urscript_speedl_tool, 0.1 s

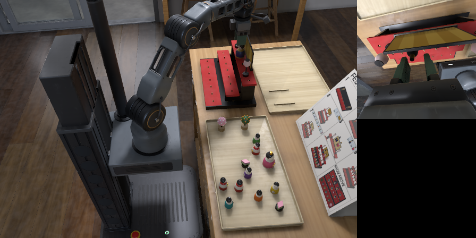R 226 747 1197, 0 100 -1, 7 -1 -100, 34. Base. Camera 962, -4 72 70, 100 6 0

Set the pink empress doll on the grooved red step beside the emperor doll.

speedl(in_tool([-0.062, 0.206, -0.052, 0.04, -0.07, -0.87]), a=5)
rq_move(162)
set_base([0.000, 0.000, 0.00])
